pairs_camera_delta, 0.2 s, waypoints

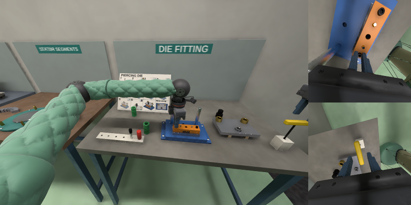R 638 54 436, 0 87 49, -11 48 -87, 44. L 119 119 562, 2 87 49, 7 49 -87, 12. Base. Camera 465, 0 -87 -49

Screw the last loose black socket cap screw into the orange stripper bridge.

R: position x=+0 y=+0 z=+0 | L: position x=-1 y=+0 z=+1 rotation rx=+0.4 ry=+1.0 rz=+0.6 grip=-12 | base forward=+0 left=+0 turn_left=+0.0
